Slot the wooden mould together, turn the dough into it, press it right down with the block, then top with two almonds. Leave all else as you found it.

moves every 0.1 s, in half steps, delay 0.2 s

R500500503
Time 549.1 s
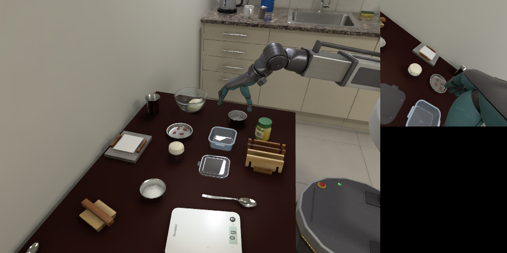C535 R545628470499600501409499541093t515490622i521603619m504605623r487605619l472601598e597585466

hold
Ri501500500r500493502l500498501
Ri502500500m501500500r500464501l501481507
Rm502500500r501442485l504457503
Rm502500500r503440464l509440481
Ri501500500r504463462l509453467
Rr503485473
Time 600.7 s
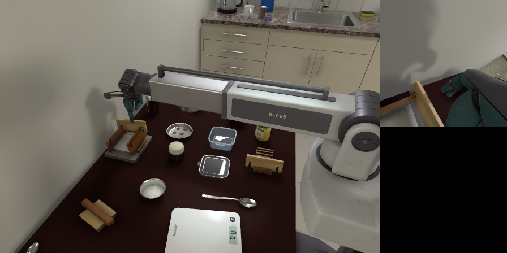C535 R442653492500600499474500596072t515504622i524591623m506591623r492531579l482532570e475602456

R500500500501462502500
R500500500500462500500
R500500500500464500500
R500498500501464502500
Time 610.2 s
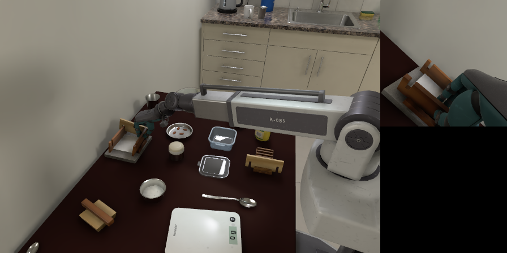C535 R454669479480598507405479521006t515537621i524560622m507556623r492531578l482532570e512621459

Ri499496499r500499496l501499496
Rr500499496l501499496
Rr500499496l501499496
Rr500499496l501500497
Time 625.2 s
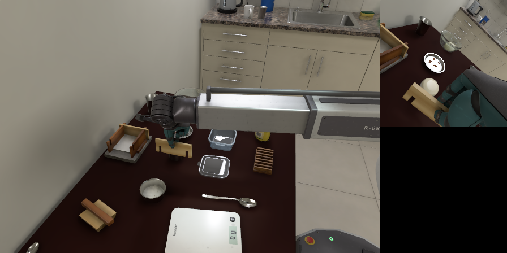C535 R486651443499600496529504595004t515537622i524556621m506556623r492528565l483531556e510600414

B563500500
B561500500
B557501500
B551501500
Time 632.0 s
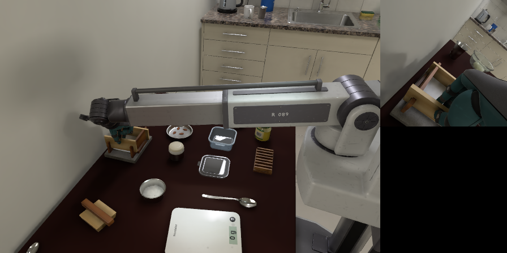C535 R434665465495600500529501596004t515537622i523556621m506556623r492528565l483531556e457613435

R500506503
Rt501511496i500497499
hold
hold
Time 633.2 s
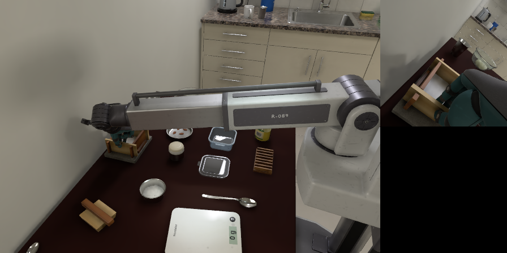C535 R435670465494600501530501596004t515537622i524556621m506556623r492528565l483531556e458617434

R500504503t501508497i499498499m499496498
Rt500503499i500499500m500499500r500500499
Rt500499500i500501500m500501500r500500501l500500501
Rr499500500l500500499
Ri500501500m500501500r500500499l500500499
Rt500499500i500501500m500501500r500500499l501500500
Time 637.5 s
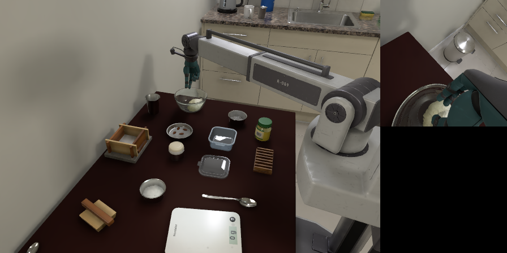C535 R502657569491584447514554583024t515528622i524567623m506567623r491531578l482533570e520600548

R516502528
hold
hold
hold
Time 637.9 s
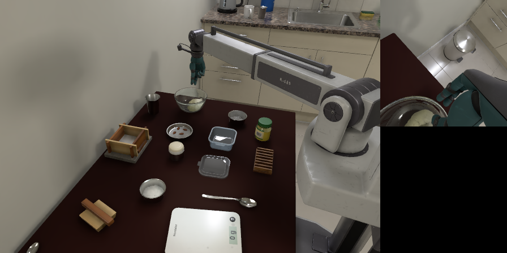C535 R509658578491582443513558581024t515528622i524567623m506567623r491531578l482533570e526600562

hold
hold
R496500498
hold
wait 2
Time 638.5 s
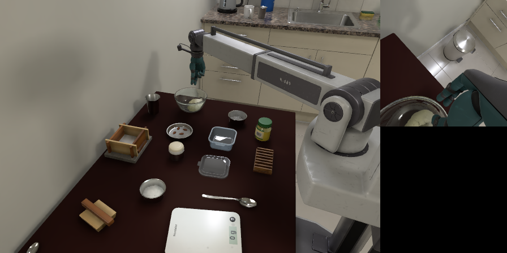C535 R508658578491582443513557581024t515528622i524567623m506567623r491531578l482533570e526601562

R502514503t500498500i500502500m500502500
R504528505i500502500
R502536503i500502500
R500536497
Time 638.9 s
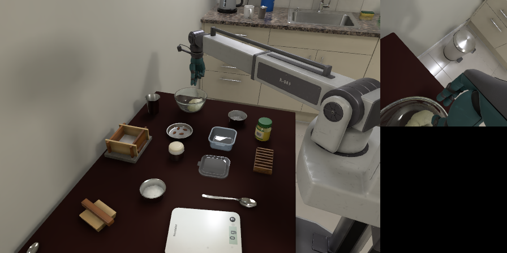C535 R509660578491582443513557581026t515527622i524568624m506568623r491531578l482533570e526601562

R499536493500502500500
R498534491
R497532492
R497528492
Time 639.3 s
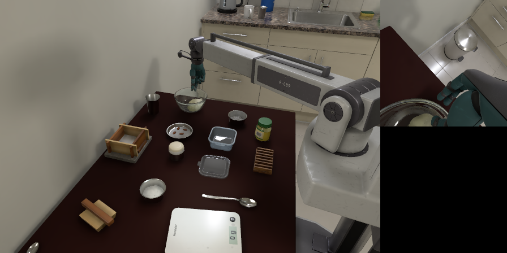C535 R509667578491582443513558581028t515526622i524569624m506569623r491531578l482533570e527608562

R499516496
hold
R500500500
hold
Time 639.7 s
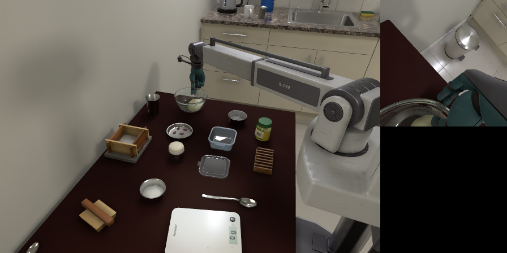C535 R509672576491582443513558581028t515526622i524569624m506569623r491531578l482533570e526613561

Rt500503500i500494500m500498500
Rt500506500i500491499m500494500
Rt500506500i500492499
Rt500506500i499494499m500494500
Rt500505500i500495499m500494500
Rt500505500i500495499m500494500
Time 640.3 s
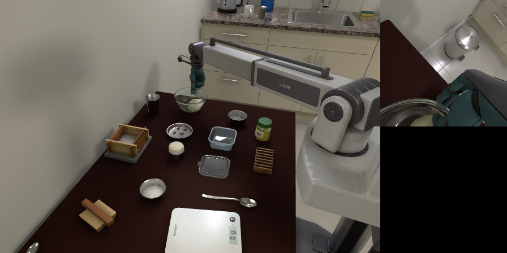C535 R509672576491582443513557581017t515531622i524561623m506564623r491531578l482533570e526613561

Rt500505500i500495499m500494500
Rt500505500i500495499m500494500
R497496500t500501500i500499500m500494500
R497480500t502516493i498493498m499493496r500500498l501500500
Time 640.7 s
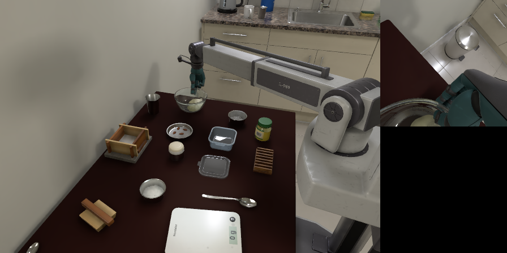C535 R509672576491582443513557581005t515537623i524555621m506557623r491531578l482533570e526613561

R499458498t504531482i496485494m498486491r501499496l501499497
R500440500t507541472i495479490m498479485l501499496
R500434500t507539473r500499496l501499496
R500436500t506538474i494480490m502480487r500499496l502500496
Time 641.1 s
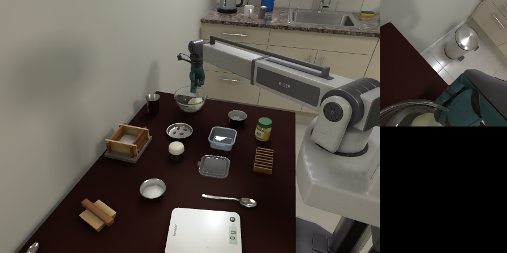C535 R508668576491582444513557581001t515539622i525554621m504555623r491531577l482532569e526609560

R498442501t506538475i495479490r500499496l501500496
R500462503r500499496l501500496
Rr500499496l500499496
R500496500r500499496l500500496
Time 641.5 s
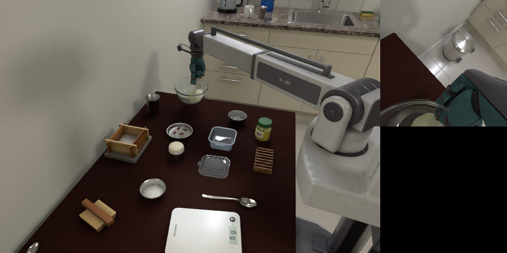C535 R508656576491583445513556582000t515540621i524554621m506555622r492530572l484531563e526599560

Rr500499496
Rr500500496
hold
R496484498t506537475r500500497
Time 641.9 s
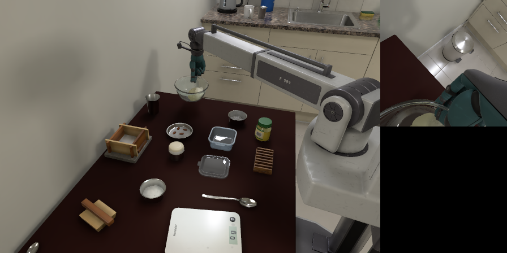C535 R508654577491583444513556582000t515540621i525554621m506555622r492528567l483531558e526598560

R491462492
R476444476500502500500
R455440451504502499500
R436446431506504498500
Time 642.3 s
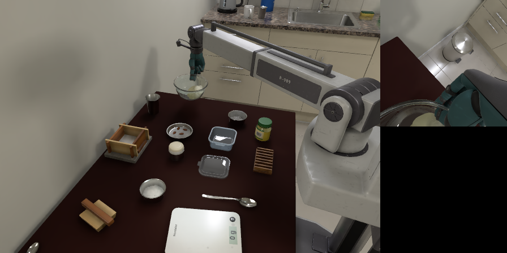C535 R507650575491583445513556582000t515540621i525554621m506555622r492528565l483531557e526595559

R429458421508506497500
R426470418508506497500
R424478418508504497500
R424482418506504498500
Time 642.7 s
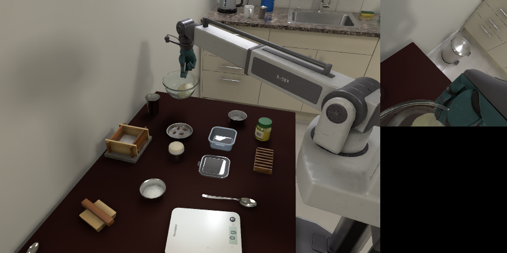C535 R494641561491587452517549585000t515540621i525554621m506555622r492528565l483531557e515586544

R424484418507506499500
R424486418509506498500
R424488418509506498500
R425486416506504498500
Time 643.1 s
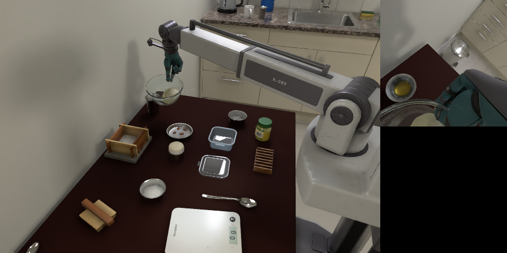C535 R478638544490591459521542588000t515540621i525554621m506555622r492528565l483531557e501583525

R425484416506504498500i494478490r500501497l501500500
R425484419506506498500
R424484418510506497500
R433484430516502495500
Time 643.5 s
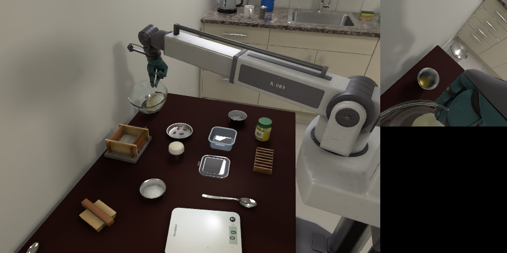C535 R461636526491594467525534591000t515540621i524553621m506555622r492529565l483531556e485582505

R452482454525500493500
R473484478531498491500m499482489
R487484493534496492500
R494486499534494492500
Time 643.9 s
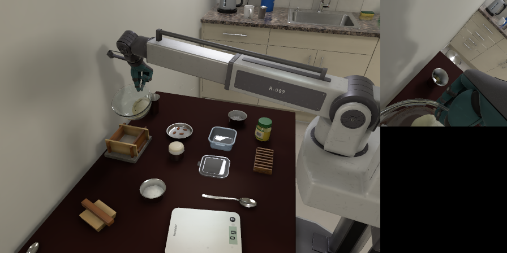C535 R449633514495599484528517594000t515539622i523553621m506553621r492529564l483531556e471581487

R497486500534496492500
R496486498535496490500
R495486496535496490500
R495488494535496490500
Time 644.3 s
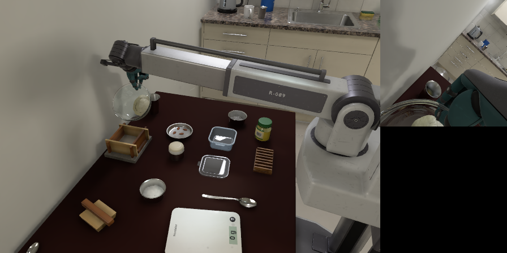C535 R448631515502599510525490596000t515539622i523553621m505553621r492529564l483531556e467585474

R494488489537496492500
R493490485537496492500
R493490481537496492500m499484491
R493492481535498493500
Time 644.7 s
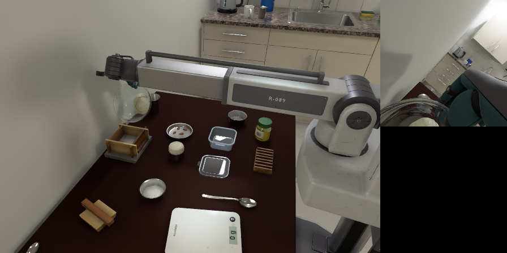C535 R446629514508593537521462590000t515539622i523553621m505553621r492529564l483531556e465593464

R494492479535498493500
R495494481532498493500
R495494484525498493500
R497496490515498496500
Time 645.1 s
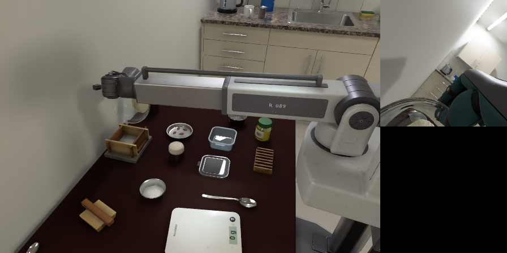C535 R445627510512579560516439577000t515539622i523552620m506552621r492529564l483531556e463603453

hold
R501496502503500500500
hold
Rt506539474m498485491
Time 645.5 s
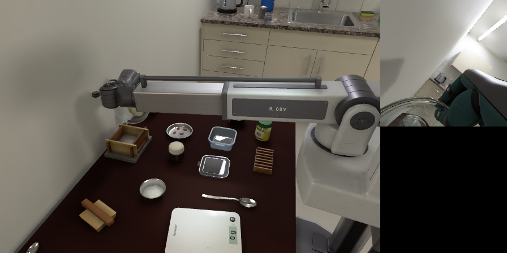C535 R444627508513572568514431571000t515539622i523552620m506552621r492529564l483531556e462608449

hold
hold
hold
hold
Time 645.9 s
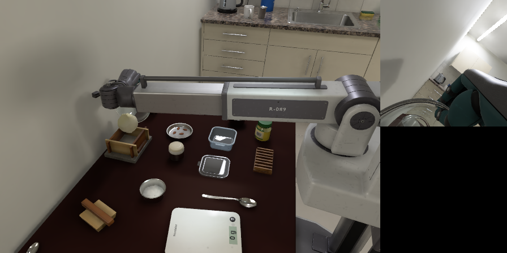C535 R444627509513572568514430570000t515539622i523552620m507552621r492529564l483531556e462609449

hold
hold
R500496500
R501494502496500501500
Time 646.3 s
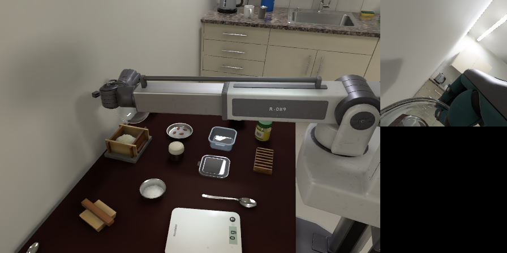C535 R444627509513572568514431571000t515539622i523552620m507552621r492529564l483531556e462608449

R505492506490502503500
R509488511479504506500
R511486517469506506500
R514484522463506508500
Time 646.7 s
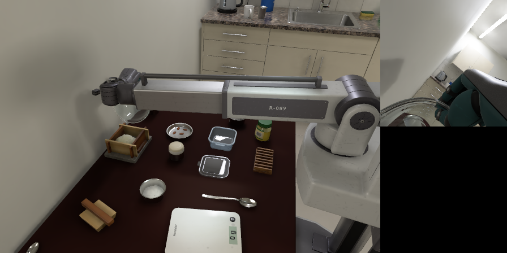C535 R445626509513575564516434574000t515539622i523552620m507552621r492529564l483531556e462607450

R519484528462506509500
R526488533462504509500
R533492543462504509500
R542498551461502508500
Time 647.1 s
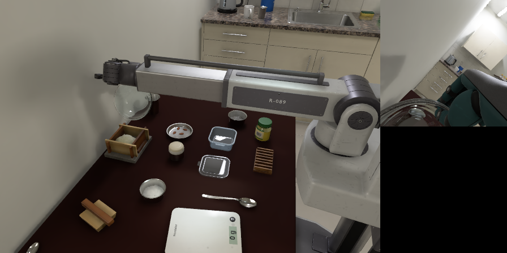C535 R448624513510590542522456587000t515539622i523552620m507552621r492529564l483531556e464594458

R554504560461500508500
R564510569461500508500
R571514579462498509500
R576518585463496508500
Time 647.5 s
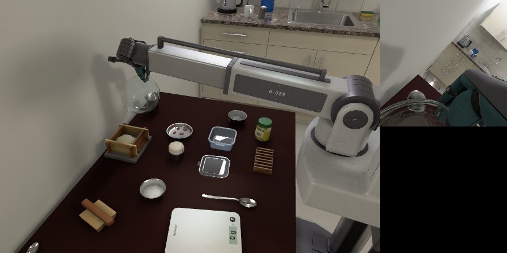C535 R457626524505599516525484595000t515539622i523552620m507553622r492529564l483531556e473584476

R580520587466496508500
R578522584468496507500
R579522586468496507500
R577524587468496507500
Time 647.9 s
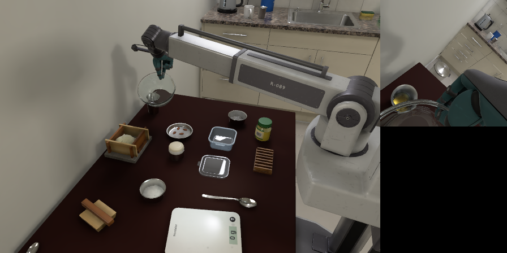C535 R473631540499600491523509597000t515539622i523552620m507553622r492529564l483531556e490581500

R576524585468496507500
R576528582468496507500
R573532578469496506500
R566540573471496505500
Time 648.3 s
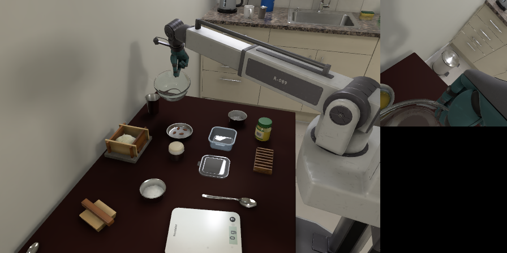C535 R488636555495596471519530594000t515539622i523552620m507553622r492529564l483531556e506582525

R560548568474498505500
R552556558476498506500
R543566545482498503500
R529568531487498503500
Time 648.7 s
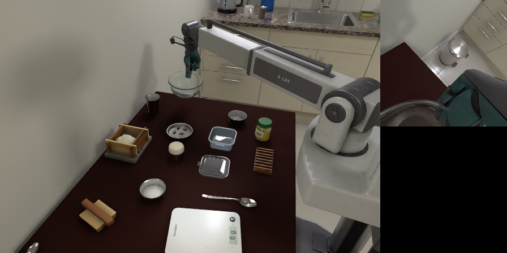C535 R503646571492586450515550585000t515539622i523552620m507553622r492529564l483531556e520589549

R515560516
R505542506496500501500
R500520500
hold
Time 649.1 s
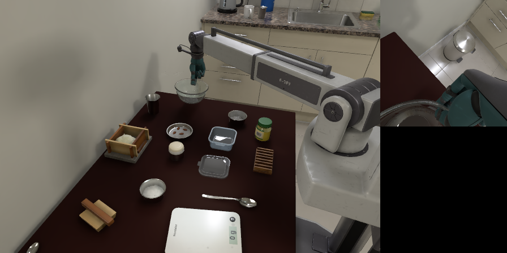C535 R509660577491582444513557581000t515539622i523552620m507553622r492529564l483531556e527601560

hold
R500496500
hold
R501496502
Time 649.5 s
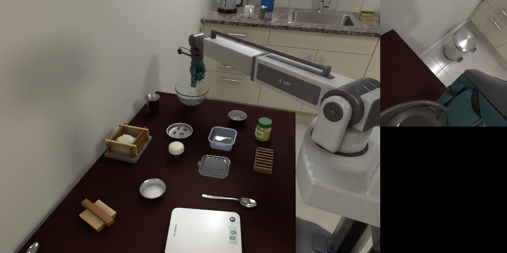C535 R509661577491582444513557581000t515539622i523552620m507553622r492529564l483531556e527604560

hold
R500496500
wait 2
R497512500494500499500
R497528500
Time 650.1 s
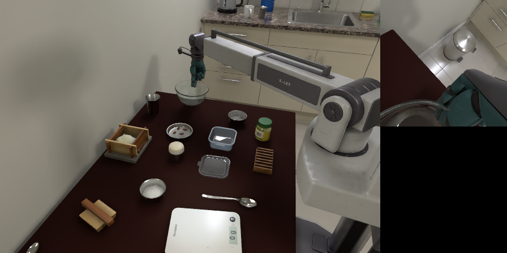C535 R509661577491582444513557581000t515539622i523552620m507553622r492529564l483531556e527604560

R496536501
R496534501496500498500
R497530502
R498522501
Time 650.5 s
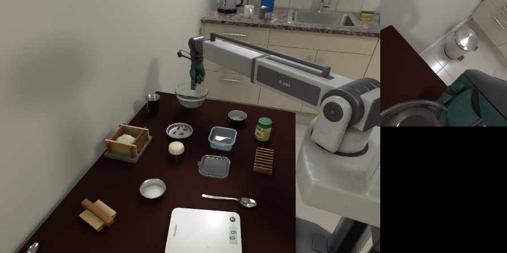C535 R508666577491581442513558580000t515539622i523552620m507553622r492529564l483531556e526608561

R500510500
hold
Rt507539474i496480491m498485492
hold
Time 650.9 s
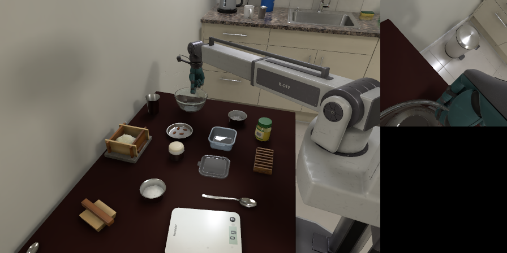C535 R508672577492581442514559580000t515539622i523552620m507553622r492529564l483531556e525613562

R500500500500500500500t505531482i497485493m499489494r500500499
Rt501511495i499495498m500496498
Rt500499500i501500500m499500500r499500500l499500500
Ri500501500m499501500r499500500l499500500
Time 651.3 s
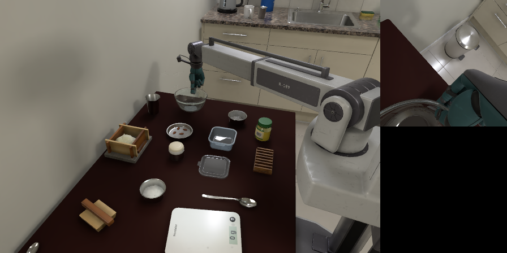C535 R508672577492581442514558580000t515539622i523553621m508553622r492529564l483531556e525613562

Rt499501499m500502500r500500499l501500500
Rt500501499r501500500l501500500
Rt500499499i500503501m500503500
Rt500496499i500508502m500507500r500500503l500500502
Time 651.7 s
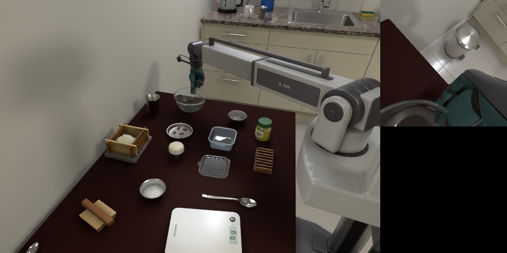C535 R508672577492581442514558580004t515536622i523554621m507554622r492529564l483531556e525613562

Rt500492500i500511502m500511501r499500503l500500508
Rt500490500i501512501m499512501r499501509l499500511
Ri501509501m499510501l499500506
Ri501506500r500501504l500500505
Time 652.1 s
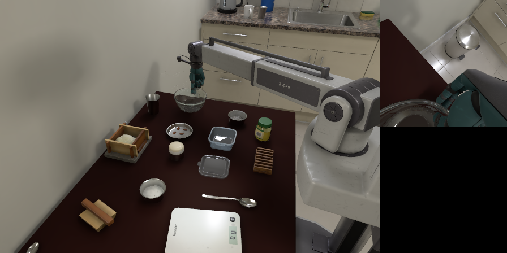C535 R508672577492581442514559580019t514530622i523563623m507564622r492529568l483531560e525613562

Rm500502500r500501503l500500504
Rr500501503l500501505
R499496498r499501503l500501502
R499478498l500501502
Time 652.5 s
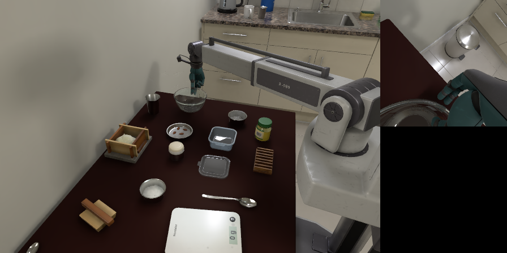C535 R508672577492581442514559580032t514524621i524571623m506571623r492530575l482531567e525613562

R497456500l500501502
R497440500
R496434495500498500500
R489436476500490503500
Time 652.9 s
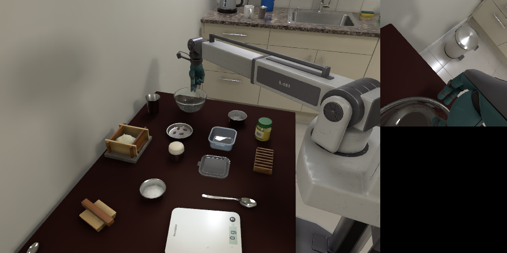C535 R508666577492581442514559580032t514524621i524571623m506571623r491531578l482532570e525609562

R480444455502482506500
R470458432503474508500
R465472419503468510500
R459484411503464513500
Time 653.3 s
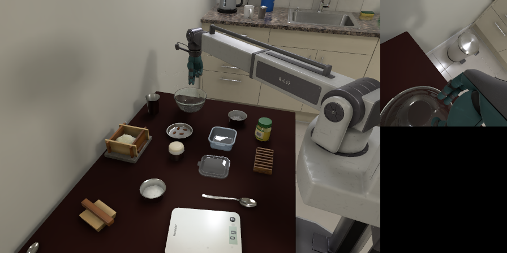C535 R505653570495582443505558582032t514524621i524571623m506571623r491531578l482532570e524598557

R460492409504464512500
R458498406504462512500
R458500406504462512500
R458502406503464513500
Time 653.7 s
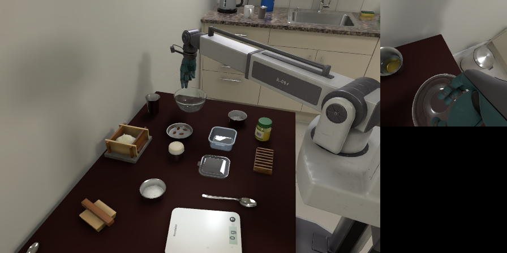C535 R497650552503583445479554581032t514524621i524571623m506571623r491531578l482532570e521594540

R459502408503464513500
R459502408501464512500
R461502407503462510500
R461502407504462512500
